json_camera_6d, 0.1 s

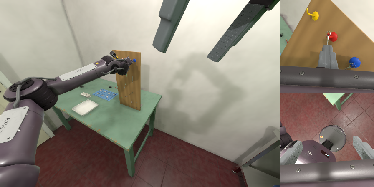R 80 -66 135, -28 71 65, 89 -5 45, 110. L -116 -229 695, -9 -42 90, 83 -54 -17, 0. Camera 677, 0 -84 -55
{"right": {"position": [0.080, -0.066, 0.135], "rotation": [-0.353, -0.701, 0.620, 0.893, -0.054, 0.447], "gripper": 0.110}, "left": {"position": [-0.116, -0.229, 0.695], "rotation": [-0.556, -0.728, -0.401, 0.826, -0.538, -0.168], "gripper": 0.000}}

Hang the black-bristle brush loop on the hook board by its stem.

{"right": {"position": [0.080, -0.066, 0.135], "rotation": [-0.352, -0.702, 0.619, 0.893, -0.054, 0.447], "gripper": 0.110}, "left": {"position": [-0.114, -0.227, 0.702], "rotation": [-0.557, -0.727, -0.401, 0.825, -0.538, -0.169], "gripper": 0.000}}
